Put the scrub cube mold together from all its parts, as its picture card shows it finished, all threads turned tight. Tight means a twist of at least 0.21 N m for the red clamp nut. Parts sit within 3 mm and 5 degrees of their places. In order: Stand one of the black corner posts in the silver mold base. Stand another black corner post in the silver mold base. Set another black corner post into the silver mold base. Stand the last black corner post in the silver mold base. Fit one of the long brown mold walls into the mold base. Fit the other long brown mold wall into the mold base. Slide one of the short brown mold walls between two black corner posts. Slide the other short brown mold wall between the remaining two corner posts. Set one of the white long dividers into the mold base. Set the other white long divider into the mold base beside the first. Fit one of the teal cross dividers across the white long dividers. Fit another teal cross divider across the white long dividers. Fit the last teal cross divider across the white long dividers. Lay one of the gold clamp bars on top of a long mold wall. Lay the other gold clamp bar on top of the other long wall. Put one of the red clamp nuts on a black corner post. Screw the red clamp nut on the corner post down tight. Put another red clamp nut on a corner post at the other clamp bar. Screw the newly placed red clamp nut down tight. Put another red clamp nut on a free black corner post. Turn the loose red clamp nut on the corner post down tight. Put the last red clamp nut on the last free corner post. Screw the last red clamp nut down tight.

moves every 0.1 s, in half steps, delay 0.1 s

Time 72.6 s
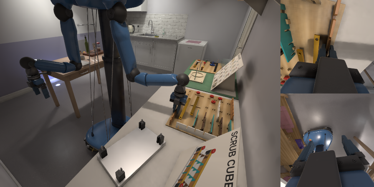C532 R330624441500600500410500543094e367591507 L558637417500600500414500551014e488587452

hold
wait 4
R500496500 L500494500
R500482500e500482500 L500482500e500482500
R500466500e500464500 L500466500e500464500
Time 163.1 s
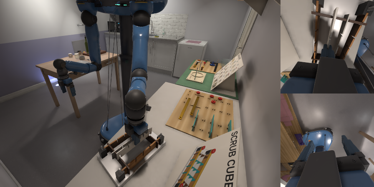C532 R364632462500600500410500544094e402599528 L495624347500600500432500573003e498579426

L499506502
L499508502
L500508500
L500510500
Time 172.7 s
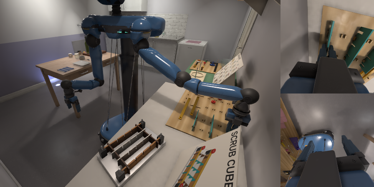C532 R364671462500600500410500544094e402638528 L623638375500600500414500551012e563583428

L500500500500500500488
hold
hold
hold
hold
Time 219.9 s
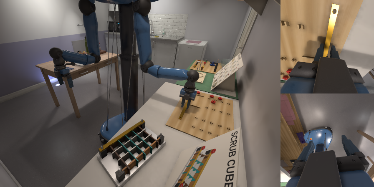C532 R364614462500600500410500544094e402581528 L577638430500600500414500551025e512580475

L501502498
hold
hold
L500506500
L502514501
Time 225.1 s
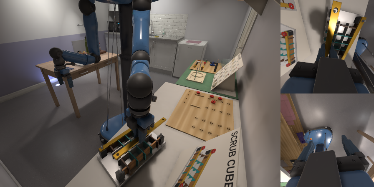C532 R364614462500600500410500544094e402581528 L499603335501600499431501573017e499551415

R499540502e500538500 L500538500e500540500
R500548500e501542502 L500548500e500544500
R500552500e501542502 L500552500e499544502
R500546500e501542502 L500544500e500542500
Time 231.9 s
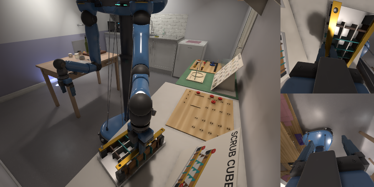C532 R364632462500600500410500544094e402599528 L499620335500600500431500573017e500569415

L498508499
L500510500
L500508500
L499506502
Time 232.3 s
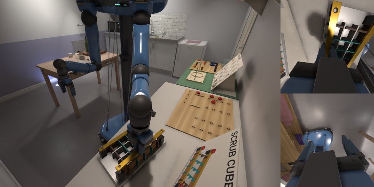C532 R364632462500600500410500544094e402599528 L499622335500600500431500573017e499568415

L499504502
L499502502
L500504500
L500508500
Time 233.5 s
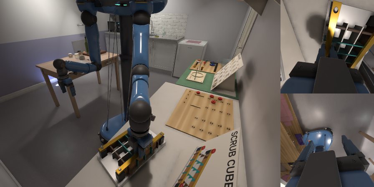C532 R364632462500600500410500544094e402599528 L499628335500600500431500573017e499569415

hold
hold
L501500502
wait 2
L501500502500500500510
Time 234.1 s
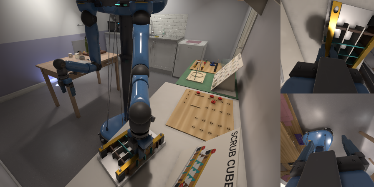C532 R364632462500600500410500544094e402599528 L499629335500600500431500573017e499569415

L501498502500500500508
hold
hold
hold
L500500500
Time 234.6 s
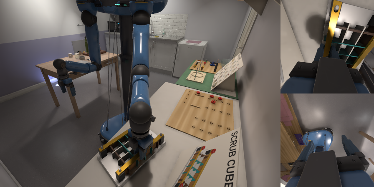C532 R364632462500600500410500544094e402599528 L499629336500600500431500573025e500569416

L500494500
L500482500
L510472507
L526472520500498500500
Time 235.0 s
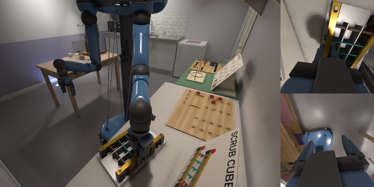C532 R364632462500600500410500544094e402599528 L499626336500600500431500573025e500569416

L546478534500492500500
L570486547500482500500
L584492557500476500512
L588498562502474501500
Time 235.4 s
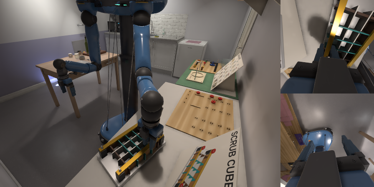C532 R364632462500600500410500544094e402599528 L511622344500600499425501566025e504575422

L590500563502472501500
L590500563500472500500
L588500562500472500500
L588500562501472498500
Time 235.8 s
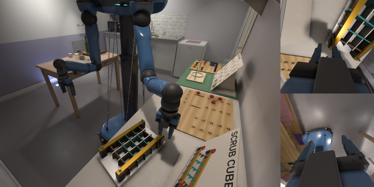C532 R364632462500600500410500544094e402599528 L531622358500600499413500549037e512582432

L590500563502474499500
L590500563502474501500
L590500563500474500500
L588500562500472500500
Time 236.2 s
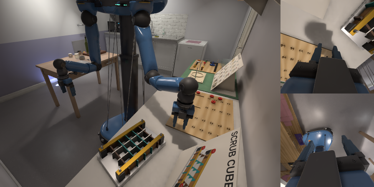C532 R364632462500600500410500544094e402599528 L551622372499600500404500529037e519586440

L589498561500472500500
L589498561501474498500
L590500563501474498500
L590500563502474501500
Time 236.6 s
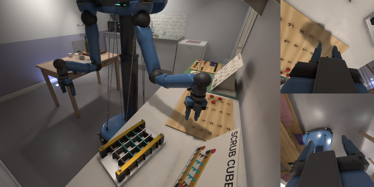C532 R364632462500600500410500544094e402599528 L571622385500600499400500509037e526587446

L588500562502472501500
L590500563501472498500
L590500563501474498500
L590500563500474500500
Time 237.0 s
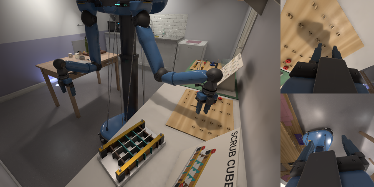C532 R364632462500600500410500544094e402599528 L591622399500600500401500488037e534586451

L589504561500472500500
L587510560501472498500
L580520556501478498500
L564530545500484500500
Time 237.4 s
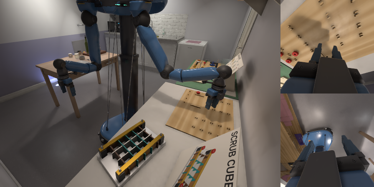C532 R364632462500600500410500544094e402599528 L611624413499600500405499468037e544582454

L544536529
L523538515501498498500
L509530507
L501514502
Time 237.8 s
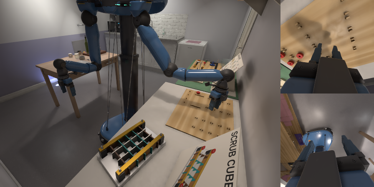C532 R364632462500600500410500544094e402599528 L619632418499600500407499463037e550580456

hold
hold
hold
hold
B492501500
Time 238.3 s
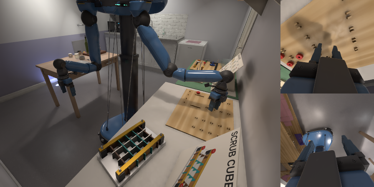C532 R364632462500600500410500544094e402599528 L619633419500600500407500463037e550580457

B478501500
B463502499
B452503499
B446504499
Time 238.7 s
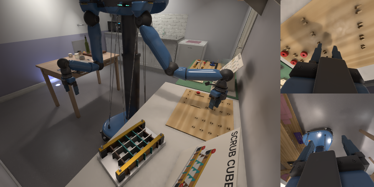C532 R368633471500600500410500544094e406599535 L624633427500600500407500463037e554580464

B448503499
B456503499
B470502500
B486501500
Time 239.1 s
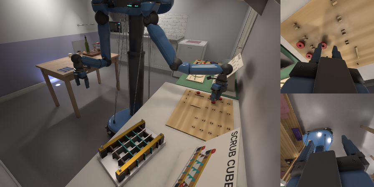C532 R381632492499600499410500544094e417599555 L636633448499600499407499463037e565580483

hold
hold
hold
hold
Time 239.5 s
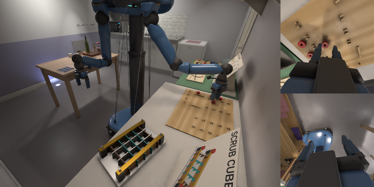C532 R380633492500600500410500544094e419599558 L636633447500600500407500463037e566580486

hold
hold
hold
hold
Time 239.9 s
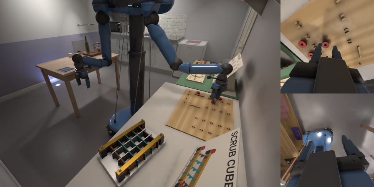C532 R381632493500600500410500544094e419599558 L637633448500600500407500463037e566580486

hold
L503508505500498500500
L506516510
L506516510500498500500
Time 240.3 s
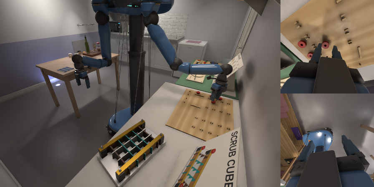C532 R381632492500600500410500544094e419599558 L637634449500600500407500462037e567580487

L505510505
hold
hold
hold
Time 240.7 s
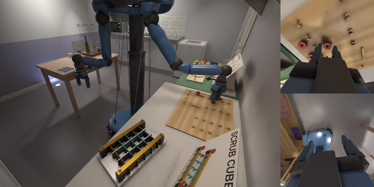C532 R381632493500600500410500544094e419599558 L638636450500600500408500462037e567580487

hold
L500510500
L500520500
L500522500
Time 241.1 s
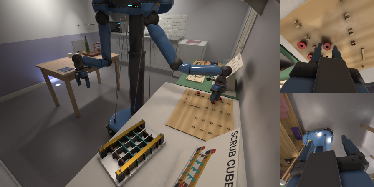C532 R381632493500600500410500544094e419599558 L637637450500600500408500462037e567580487

L500520500
L500514500
hold
hold
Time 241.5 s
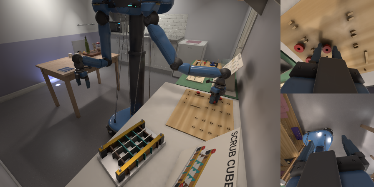C532 R381632493500600500410500544094e419599558 L637641449500600500408500462037e567580487

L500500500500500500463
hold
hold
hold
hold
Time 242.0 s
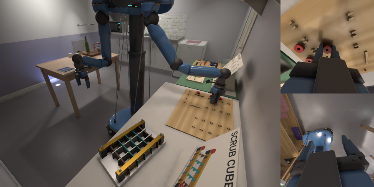C532 R381632493500600500410500544094e419599558 L637642449500600500408500462028e567580487

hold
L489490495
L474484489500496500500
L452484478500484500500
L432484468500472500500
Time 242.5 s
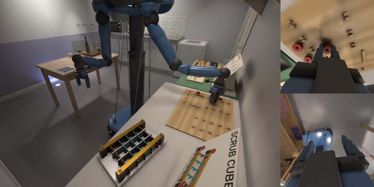C532 R381632493500600500410500544094e419599558 L635640448500600500408500461028e565581487

L416486460500462500500
L407486455500454500500
L403486452499452502500
L403486452499452502500
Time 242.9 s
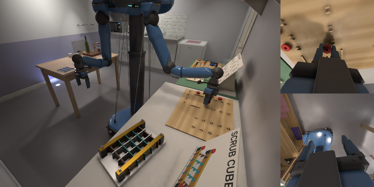C532 R381632493500600500410500544094e419599558 L617637440501600500423501437028e553588487

L403488454499450502500
L403488454499450502500
L403486452499452502500
L405486452500452500500
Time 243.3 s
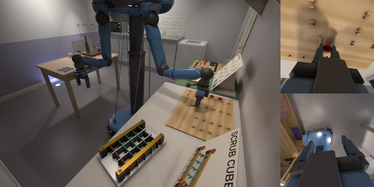C532 R381632493500600500410500544094e419599558 L596634429500600500451500413028e542592487

L405486452500450500500
L403486454499450502500
L403486454499452502500
L403486452499452502500
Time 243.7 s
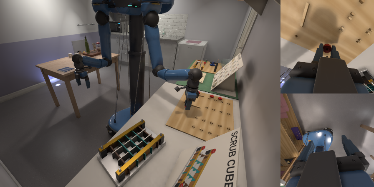C532 R381632493500600500410500544094e419599558 L574631419500600500486500401028e534593485

L403486452499450502500
L405486452498450499500
L405486454498450499500
L403486454499450502500
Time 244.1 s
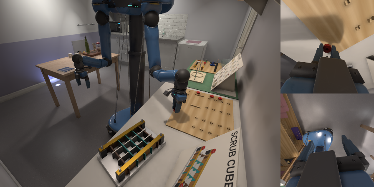C532 R381632493500600500410500544094e419599558 L553628409501600500523500403028e528593481

L403486454499452502500
L405486452499452502500
L405486452499450502500
L405486454500450500500
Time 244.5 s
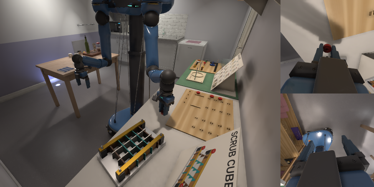C532 R381632493500600500410500544094e419599558 L531625398500600500557500418028e522590474

L405486454500452500500
L411486456499456502500
L427488465498468501500
L445492474498480499500
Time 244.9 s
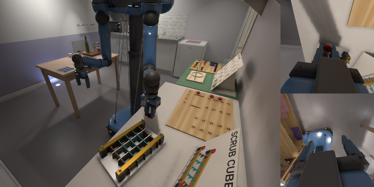C532 R381632493500600500410500544094e419599558 L510622388500600501583500443028e514585465

L467494484500490500500
L484496491
hold
hold
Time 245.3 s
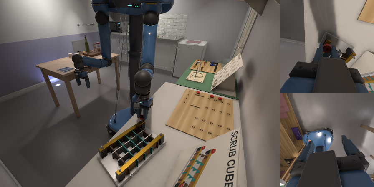C532 R381632493500600500410500544094e419599558 L502621384500600500587500452028e511582461

hold
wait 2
L501502502499500502500
L503504503
L502504501499500502500
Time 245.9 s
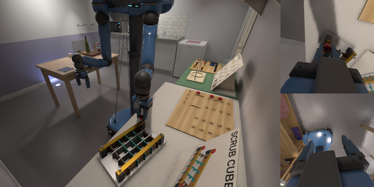C532 R381632493500600500410500544094e419599558 L502621384500600500587500451028e511583461

L500506500
L499508502
L499508502
L500508500
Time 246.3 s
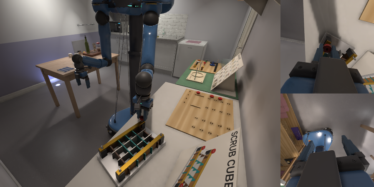C532 R381632493500600500410500544094e419599558 L502622384499600500587501452028e511583462

L500510500
L500508500
L500506500
hold
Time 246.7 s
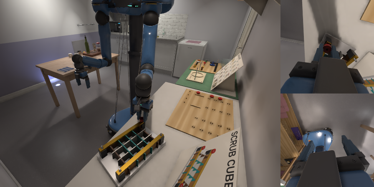C532 R381632493500600500410500544094e419599558 L502624384499600500587501452028e511583462

hold
L500502500500500500510
hold
hold
hold
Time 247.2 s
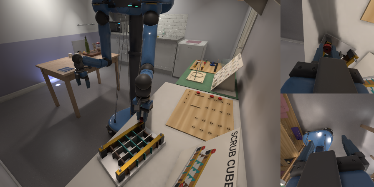C532 R381632493500600500410500544094e419599558 L502625384499600500587501451030e511583462

hold
hold
L502502501
L502506501501500498500
L502508501501500498462
